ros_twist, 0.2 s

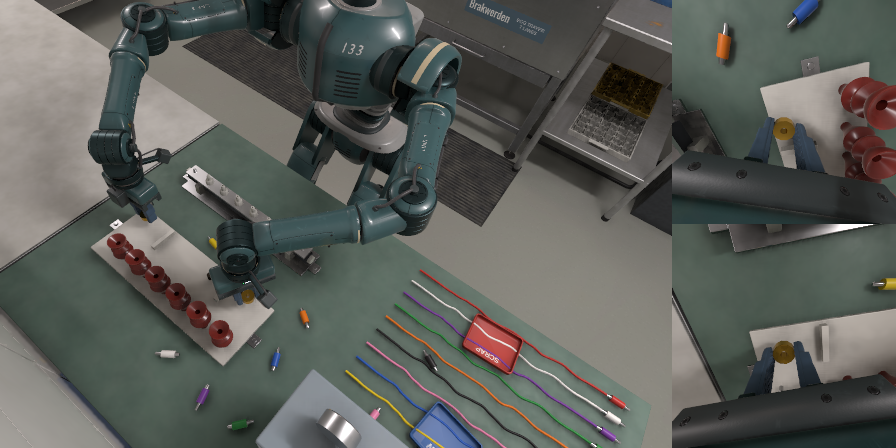R 578 -147 52, 0 0 -100, -8 100 0, 27. L 573 172 51, 0 -1 -100, 90 -43 0, 27. Base. Camera 780 478 834, -49 -29 -82, -61 78 9

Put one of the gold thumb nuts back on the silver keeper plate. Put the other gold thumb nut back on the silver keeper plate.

right_twist: {linear: {x: -0.136, y: -0.014, z: 0.107}, angular: {x: 0.00, y: -0.01, z: 0.50}}
right_gripper: {position: 0.000}
left_twist: {linear: {x: -0.134, y: 0.012, z: 0.112}, angular: {x: 0.01, y: 0.00, z: 0.54}}
left_gripper: {position: 0.000}
cmd_vel: {linear: {x: 0.000, y: 0.000}, angular: {z: 0.00}}
